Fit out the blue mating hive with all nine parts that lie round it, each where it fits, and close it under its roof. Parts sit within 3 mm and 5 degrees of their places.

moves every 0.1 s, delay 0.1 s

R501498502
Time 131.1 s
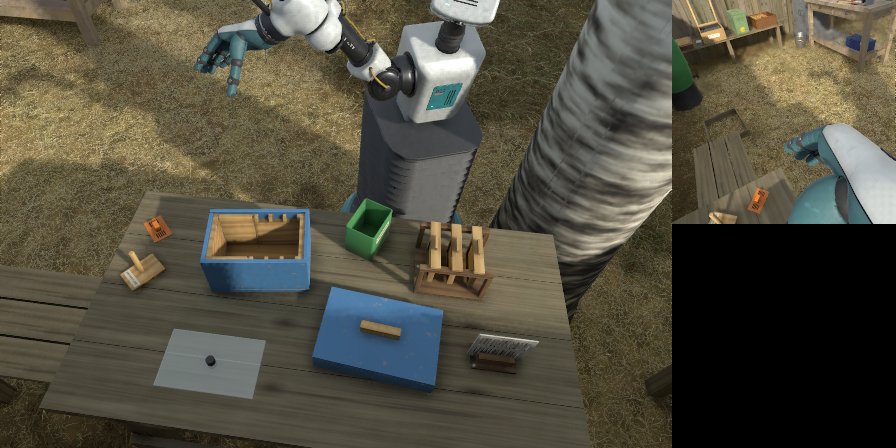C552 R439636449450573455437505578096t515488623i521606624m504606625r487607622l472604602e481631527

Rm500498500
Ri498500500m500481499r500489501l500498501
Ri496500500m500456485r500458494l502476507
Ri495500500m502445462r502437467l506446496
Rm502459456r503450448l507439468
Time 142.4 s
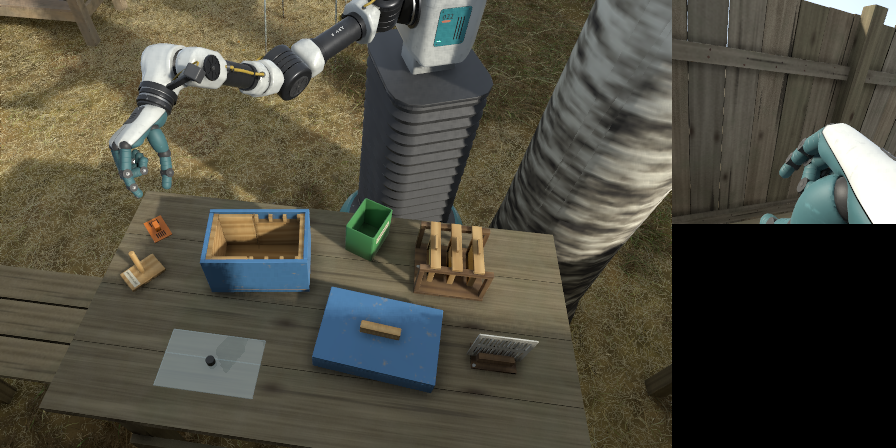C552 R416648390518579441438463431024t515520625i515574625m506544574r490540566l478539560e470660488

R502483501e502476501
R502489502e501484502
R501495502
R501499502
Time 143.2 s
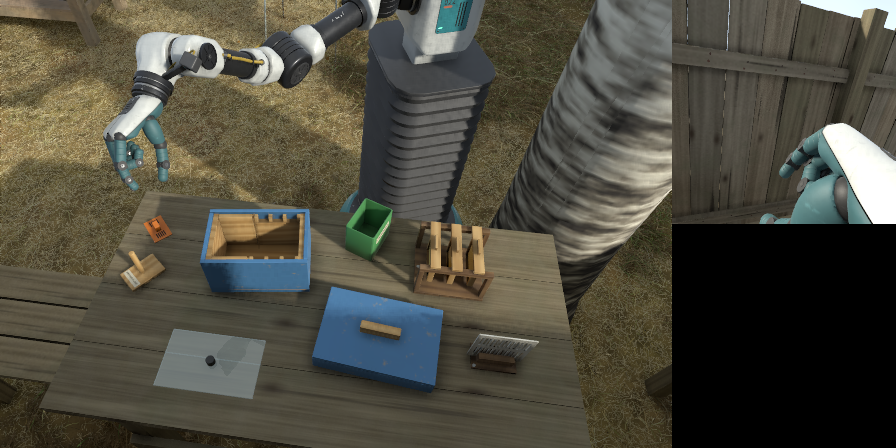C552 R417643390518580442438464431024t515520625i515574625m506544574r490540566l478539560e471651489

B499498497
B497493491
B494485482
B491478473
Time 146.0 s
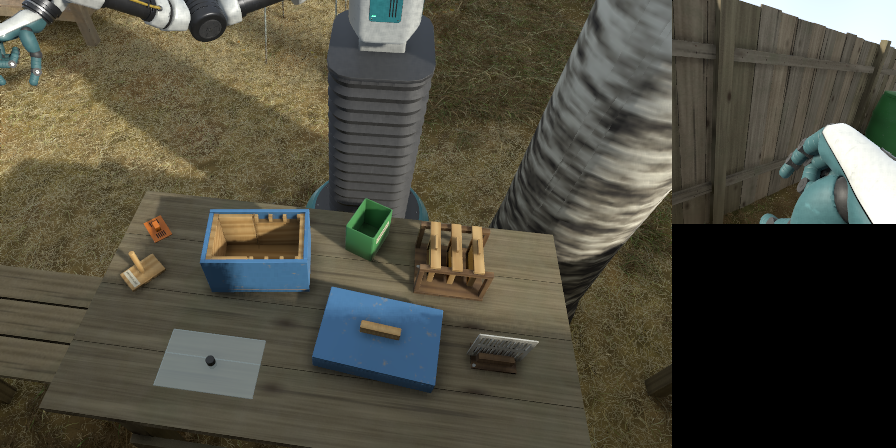C552 R335644459500580440419464454024t515520625i515574625m506544574r490540566l478539560e416652536

R517532498501498496500
R521543497501498495500
R523549496501498494500
R524553496502498494500
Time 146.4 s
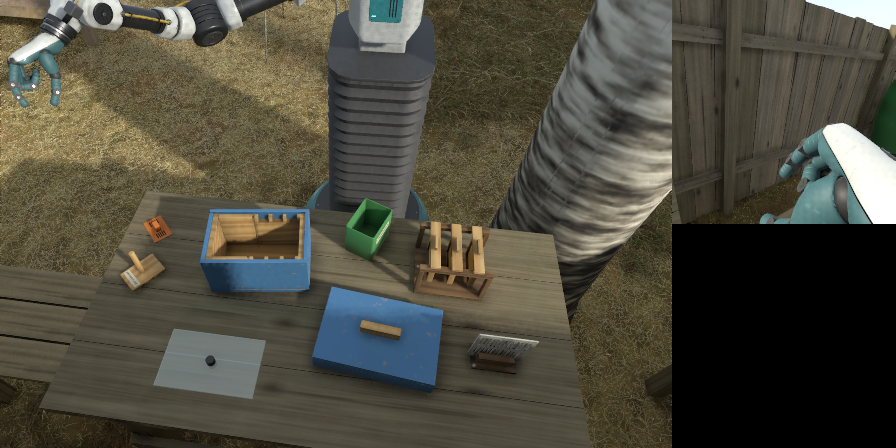C552 R341659458505580441418469452024t515520625i515574625m506544574r490540566l478539560e414661545

R525554495502498494500
R524553495502498494500
R524553495501498494500
R525555495501498494500
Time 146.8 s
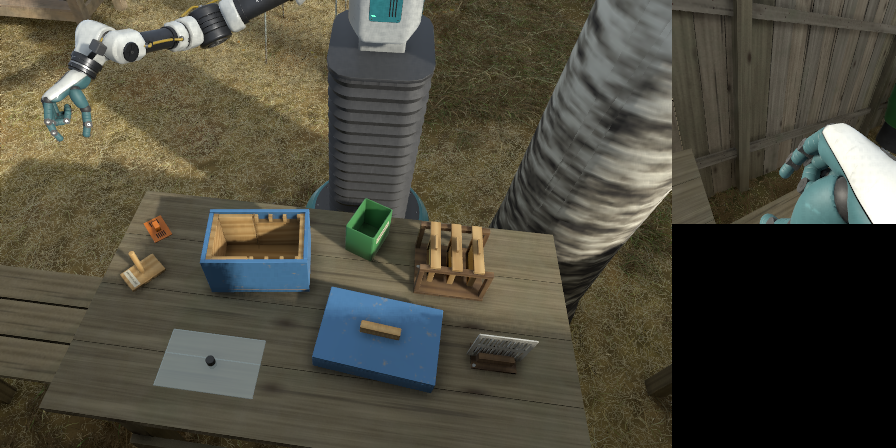C552 R349677456512581443417476449024t515520625i515574625m506544574r490540566l478539560e414670555

R525555495502498494500
R524554495502498494500
R524554495502498494500
R523554495502498494500
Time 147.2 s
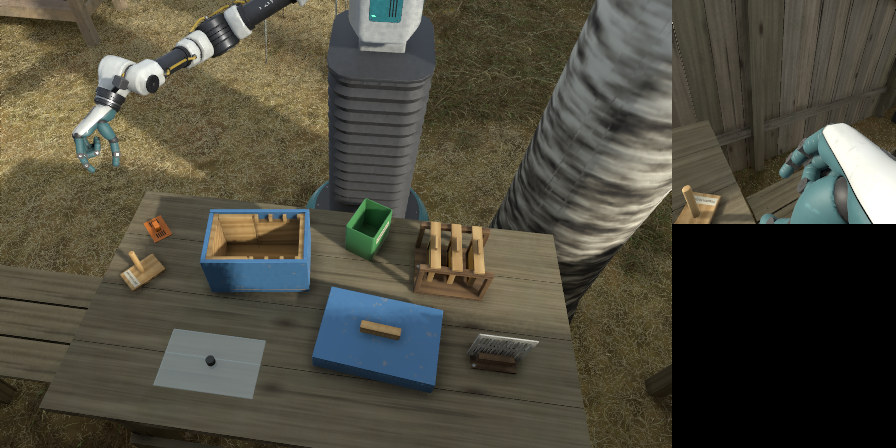C552 R359702453521581445417485446024t515520625i515574625m506544574r490540566l478539560e417678558

R524555494502498494500
R524555494501498494500
R523553494501498494500
R520548494502499495500
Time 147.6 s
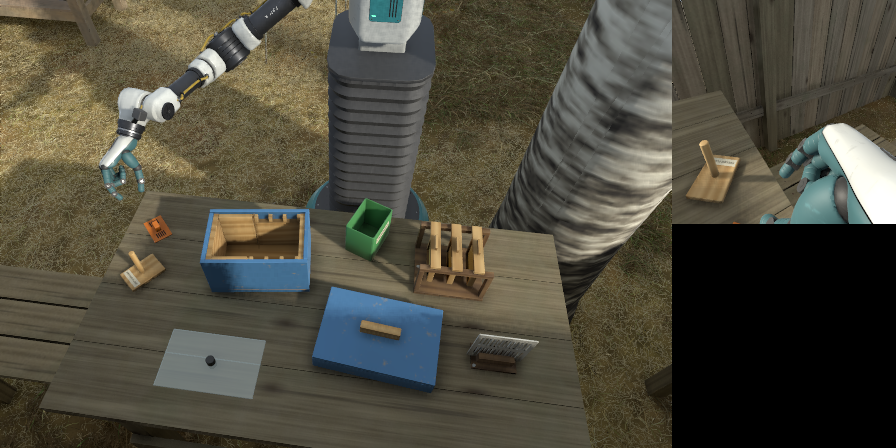C552 R368724450529580447417493444024t515520625i515574625m506544574r490540566l478539560e423688555

R517540494502499496500
R512529496501499497500
R508518498500499497500
R504507500
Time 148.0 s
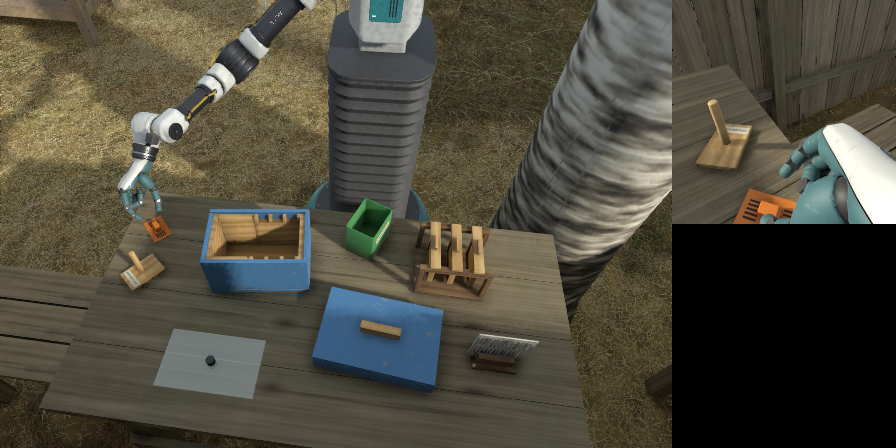C552 R373739448534579449418499443024t515520625i515574625m506544574r490540566l478539560e430693549

hold
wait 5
R501497501
hold
hold
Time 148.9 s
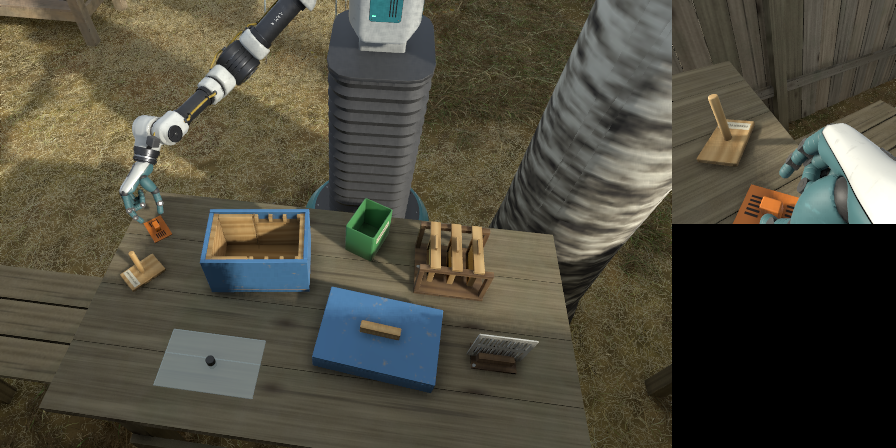C552 R374741448536578449418500442024t515520625i515574625m506544574r490540566l478539560e430693547

R503504499t500506500i500496500
R504511498501500501500
R506517497i500496500
R505515497t500505500i500496500
R504511498t500504500i500496500
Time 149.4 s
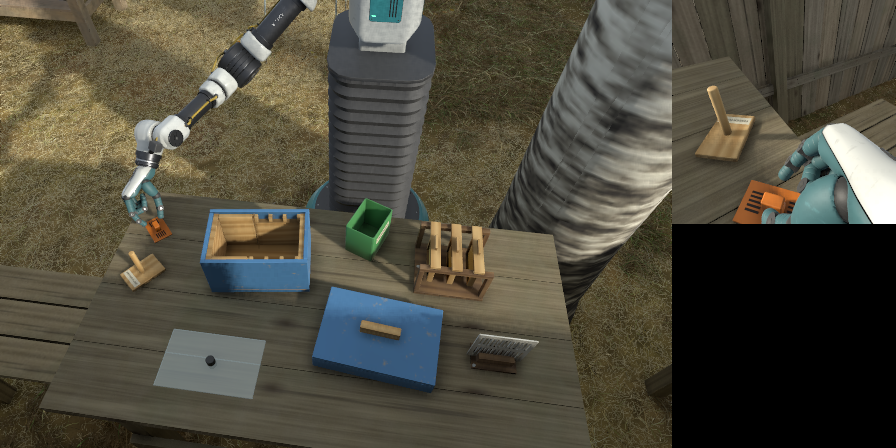C552 R375745447535579450418500442017t515525625i515571625m506544574r490540566l478539560e432694544

R503507499t500505500i500496500
Rt500504500i500496500
Rt500504500i500496500
R502497501t500505500i500496500
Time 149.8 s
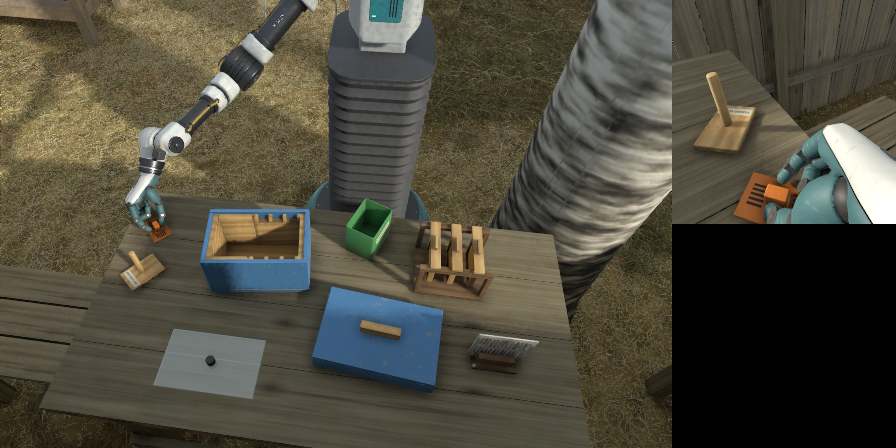C552 R376750446535579450418500442010t515531625i515566625m506544574r490540566l478539560e434693541

Rt500505500i500496500
Rt499505500i500495500
Rt499505500i500495500
Rt500503499i500497499
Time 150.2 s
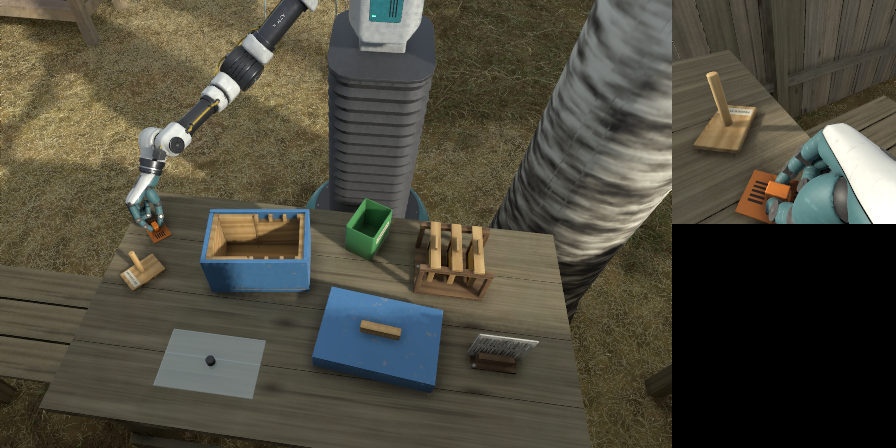C552 R376750446535579450418500442003t515535625i516562626m506544574r490540566l478539560e434693541

Rt501507497i501493497m500500498r500500498l501500498
Rt501511495i502489496m500500497r500500497
R502495501t501512496l501500497
R503491502m500500497r500500497
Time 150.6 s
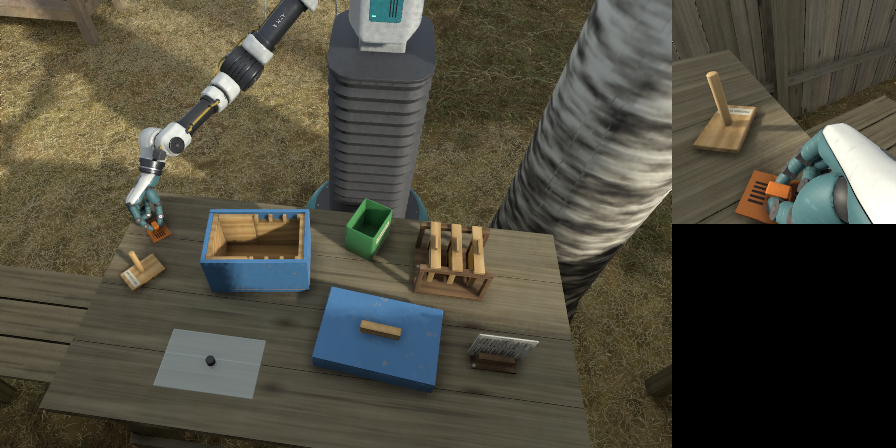C552 R376750446535579450418500442001t515536624i516561625m506544572r490540564l479539558e434693541

R507486505500497502500m500500497r500500497l501500497
R514481508500493504500m500500497r500500497
R524477512500488508500m500500497r500500497l500500498
R533476515501483511500m500500497r500500497l500500498
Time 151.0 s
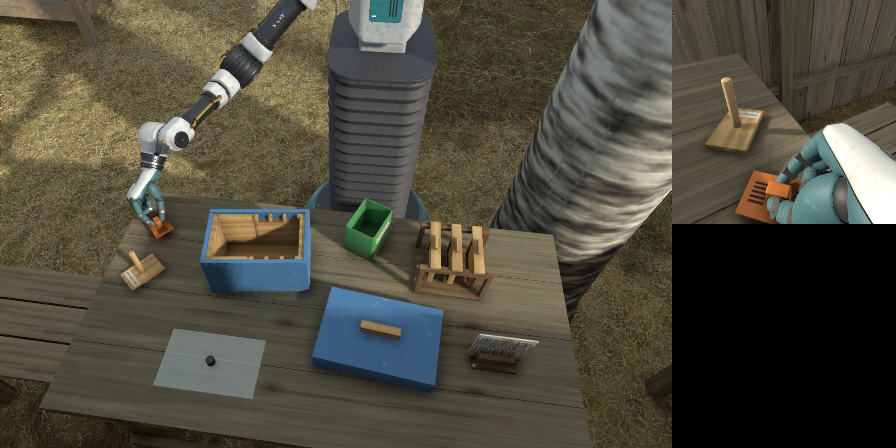C552 R379745447535581452422497438001t515537624i516561625m506544569r490540561l479539555e433695546

R542478517501478514500
R545479516500475515500m500500497r500501498l500501498
R546482514499474516500
R545483513498474516500m500500497r500501498
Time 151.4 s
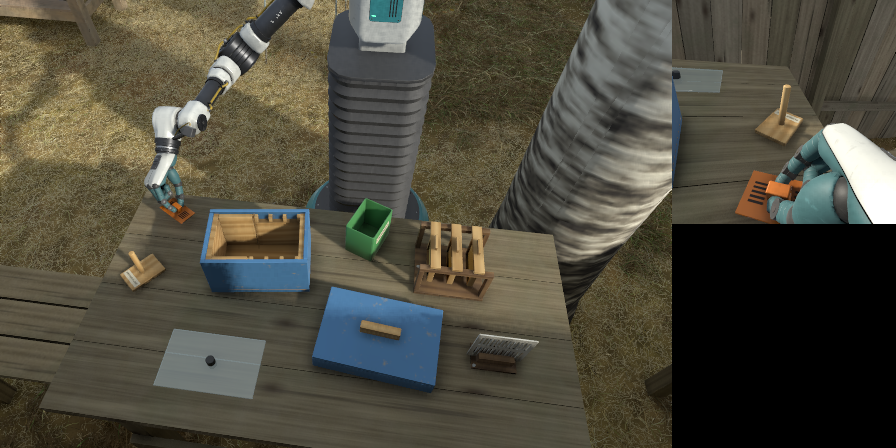C552 R394737454531588463445485418001t515537624i516561625m506544565r490540558l479540553e428696563

R544485511497474516500
R543485509497475517500m500501498r500501499l500501499
R542486507496475517500
R540486505495475517500
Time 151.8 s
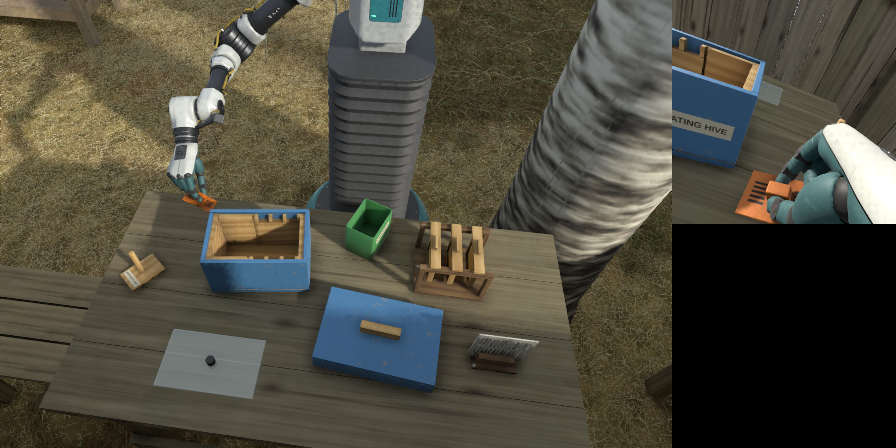C552 R411732458522593469480473406001t515537624i516561625m506545563r490541557l478541551e425693573

R539487503494475517500t502511497r499501499l500501499
R539487502494475517500
R538488501493475517500
R536488500492476516500
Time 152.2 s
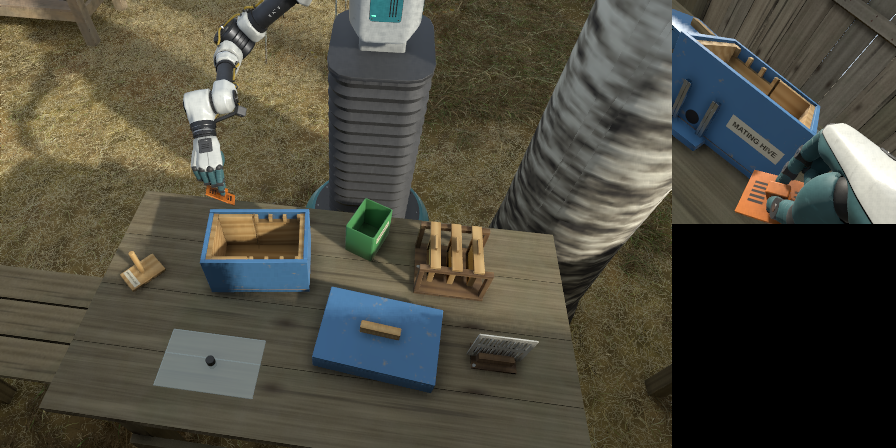C552 R425728458510594468519466408001t516537624i516561625m506545562r490542556l478542551e425693575

R535489498491476516500
R534489496490477516500
R534490495489477517500
R532490494489477517500
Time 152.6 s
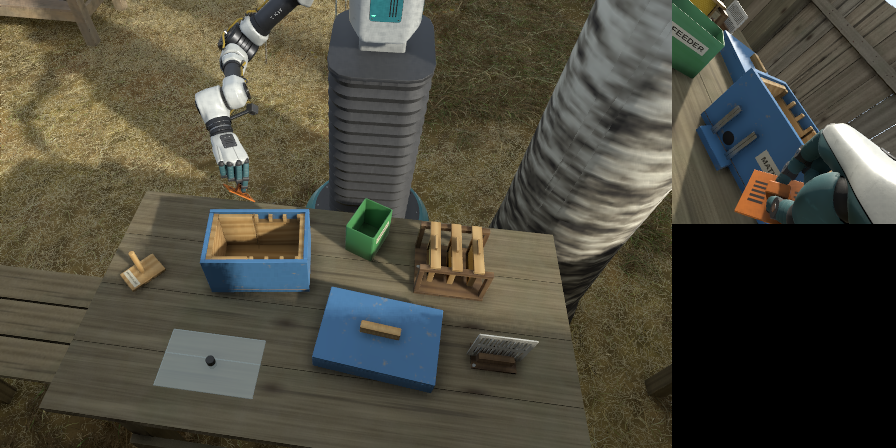C552 R436724457502591459550464421001t516537624i516561625m506545562r490542556l478542550e427696574

R531491492488477516500
R529491490487477516500
R528492489487478516500
R527493487486478516500
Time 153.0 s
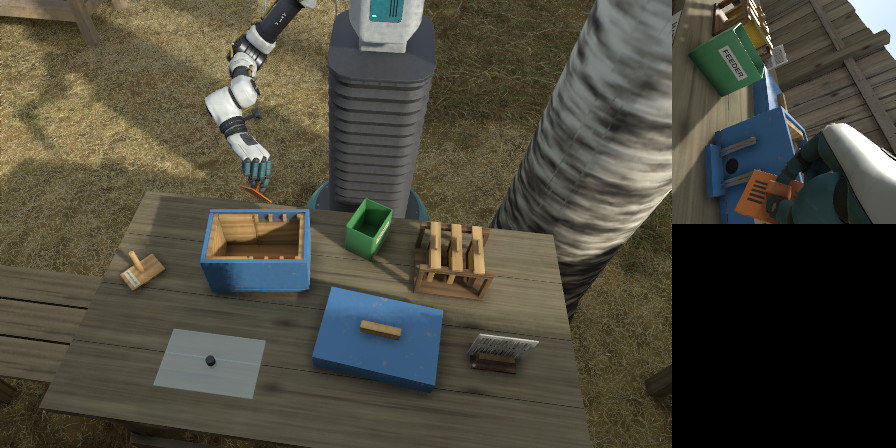C552 R449721453496582443581469450001t516537624i516561625m506545562r490542556l478542550e433702569

R526494485485478515500
R524496483484479515500
R520498483485481513500
R517500484487483512500
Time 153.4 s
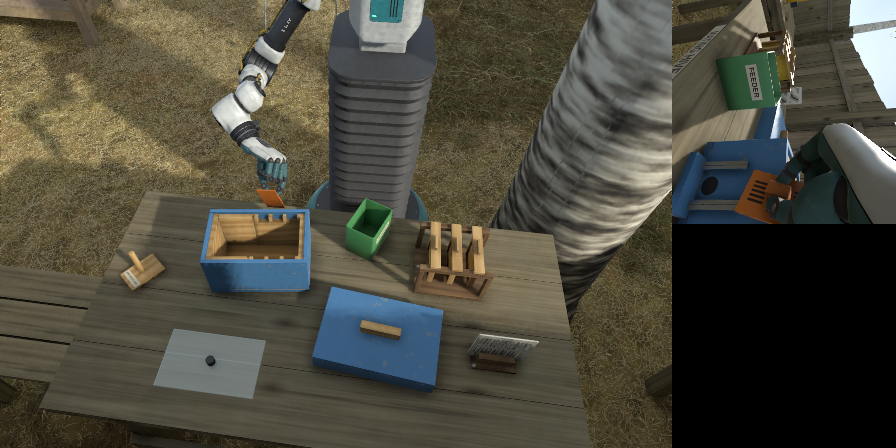C552 R459719446499569427596481481001t516537624i516561625m506545562r490542556l478542550e441707561

R512501488490487509500
R509502491493491506500
R505501496
hold
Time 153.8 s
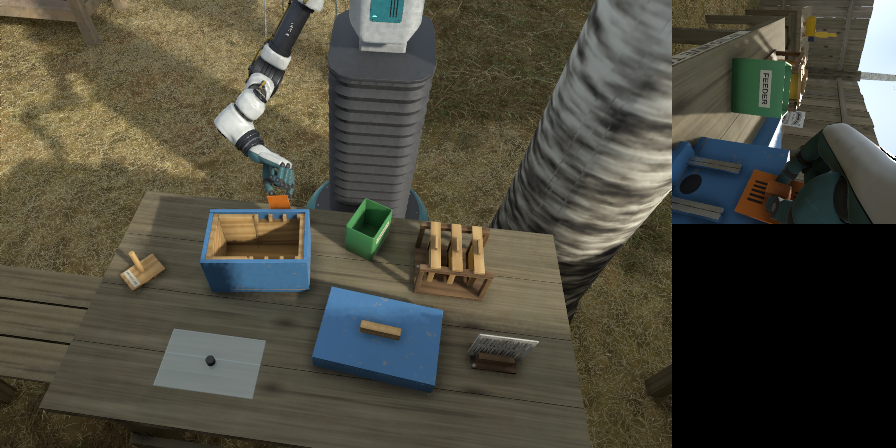C552 R463719441505559420600491499001t516537624i516561625m506545562r490542556l478542550e447710554

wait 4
R500499500
hold
hold
hold
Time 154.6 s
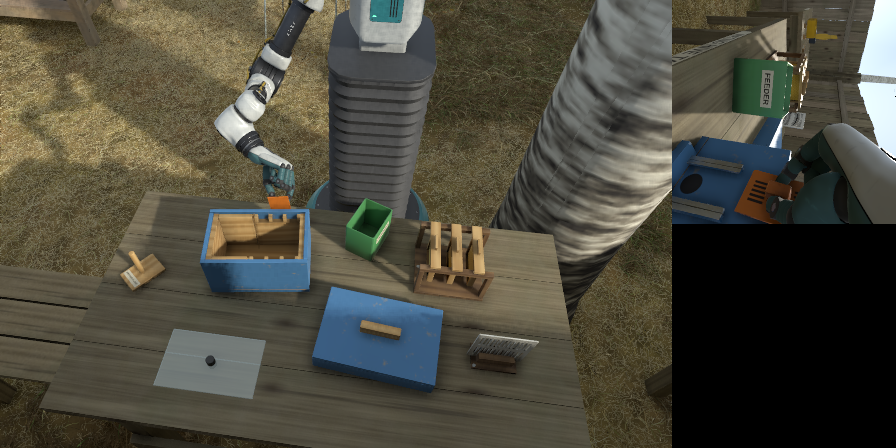C552 R463720441505559420600491499001t516537624i516561625m506545562r490542556l478542550e447710553

R500501499497498501500
R498503497496497501500
R498504498
R500503499
R501504500499500500500
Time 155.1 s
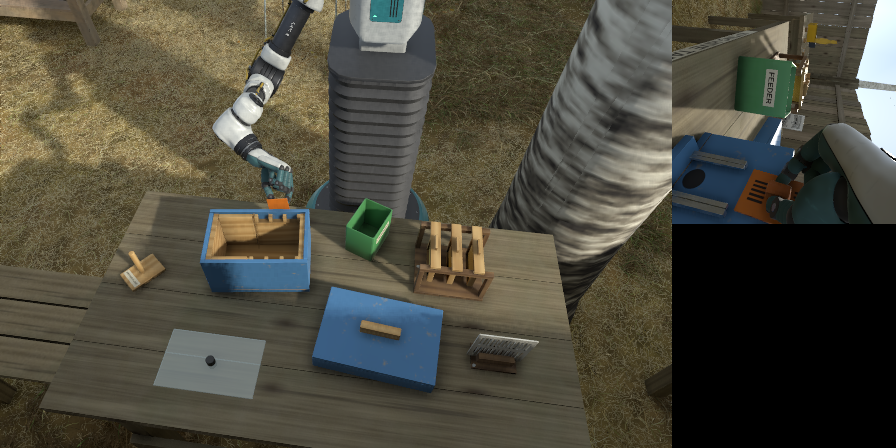C552 R462721440507557418600492502001t516537624i516561625m506545562r490542556l478542550e447710553

R501504500
R500502501500500500500
R499501500
R500502500501500502500
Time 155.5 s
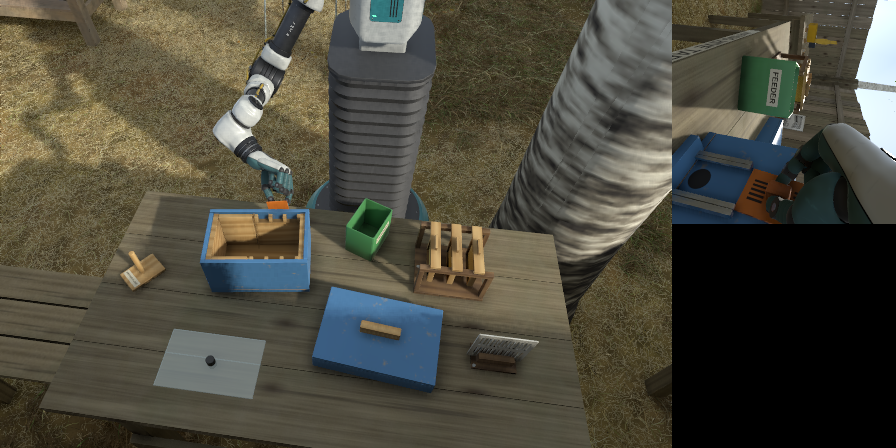C552 R462723440507556417600492502001t516537624i516561625m506545562r490542556l478542550e447710554

R502503500501500504500
R504507500501500506500
R505509500502500506500
Rt500510496r500501500
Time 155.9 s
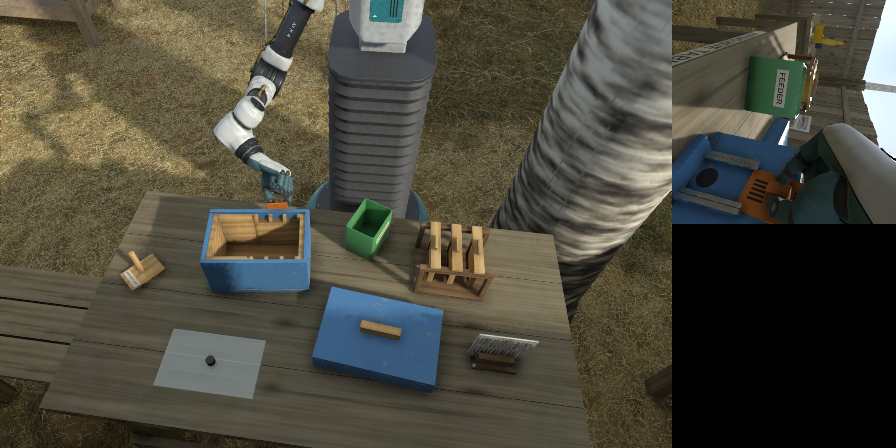C552 R462725440504557418600496502001t516537624i516561625m506545562r490542556l478542550e449711553

R502502500
hold
hold
R501498501
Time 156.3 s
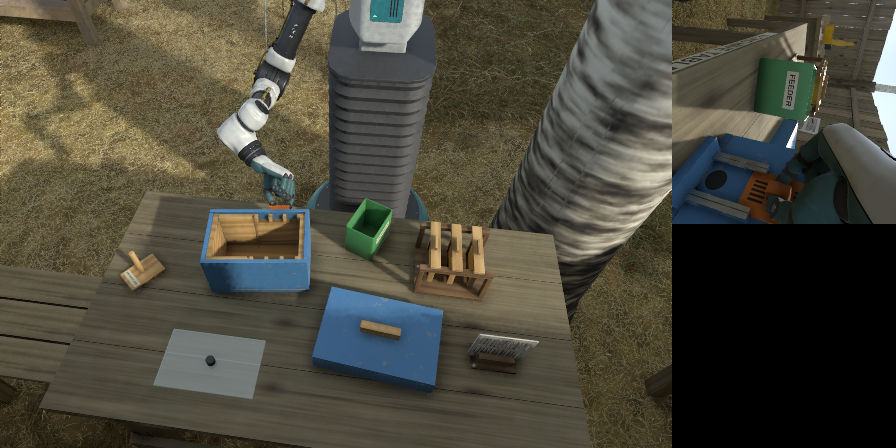C552 R463727440502559419600499502001t516537624i516561625m506545562r490543556l478542550e451712552

R501502501
R501509500500500501500
R501517500
R502522501
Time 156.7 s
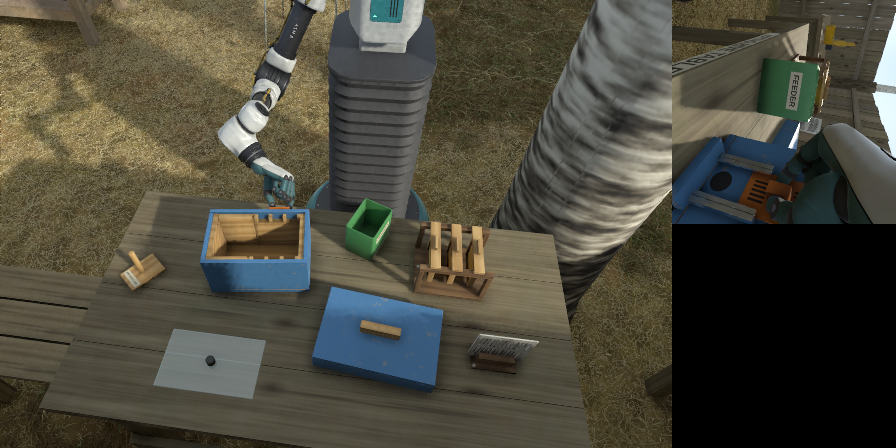C552 R463729440502559419600499502001t516537624i516561625m506545562r490543556l478542550e452712552

R501523501
R501520500
R501516501500500501500
R502510501
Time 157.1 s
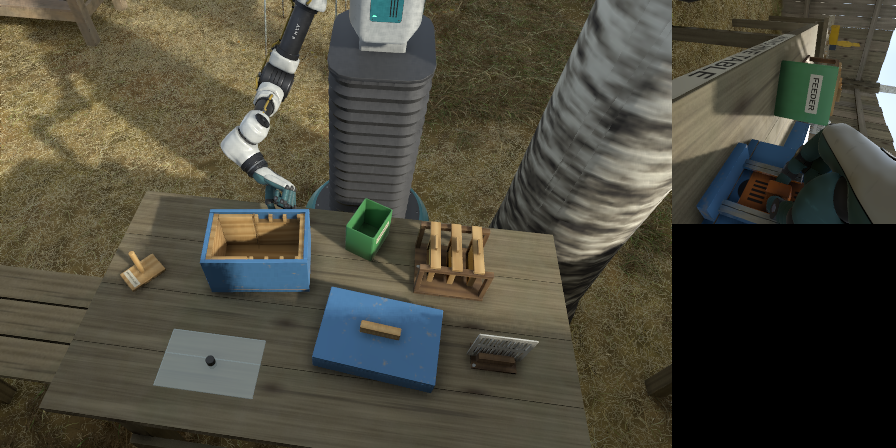C552 R463738440502559419600500502001t516537624i516561625m506545562r490543556l478542550e454714553

R501506501
R501501500
hold
hold
